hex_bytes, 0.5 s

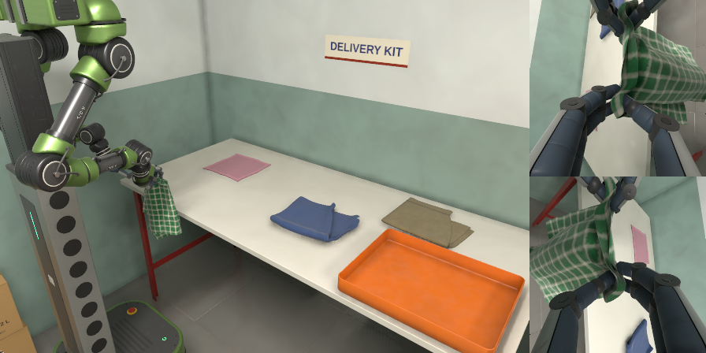R -439 684 1444, 13 50 86, 37 -83 42, 0, tips 0 -10 144, 12 6 145, -12 5 147. L -520 684 1515, 85 49 21, -38 83 -42, 0, tips 0 6 145, 12 -5 147, -12 -5 147. Base. Camera 1704, -1 43 90, 100 2 0

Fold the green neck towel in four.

7917338D68D67FC87BFFF8008008008008008008008008007858C68DD74380078CFFD800800800800800800800800800800800800
